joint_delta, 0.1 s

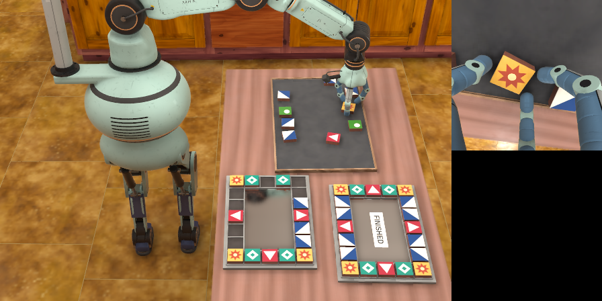R joints 93 75 48 11 59 -83, -63 -684 788, 2 0 -100, 96 -27 2, 50, tips 0 -53 147, 20 11 146, -21 12 146. Torso joints 277. Base. Camera -1670 -380 2104, 72 5 -69, 3 -100 -4

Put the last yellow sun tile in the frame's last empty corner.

R500500500500500500488t500509500i493496500m507496500
